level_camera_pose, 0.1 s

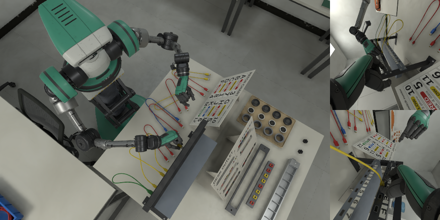R 68 1025 206, 64 66 -39, 55 -4 84, 1, tips 16 36 124, 18 59 126, 6 45 62, -10 43 56, -22 42 50. L 126 990 428, 63 58 -52, 65 -1 76, 15, tips 15 -25 125, 15 -68 125, 6 -43 74, -10 -40 66, -21 -39 59. Base. Camera 1310, 0 93 36, 100 0 0
R517756301564566461555496584001t500500500i500500500m500500500r500500500l500500500 L532747357563558448565499576015t500500500i500500500m500500500r500500500l500500500 B500500500

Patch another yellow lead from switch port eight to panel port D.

R517756301564566461555496583000t501519493i501479492 L532748357563558448565499576015
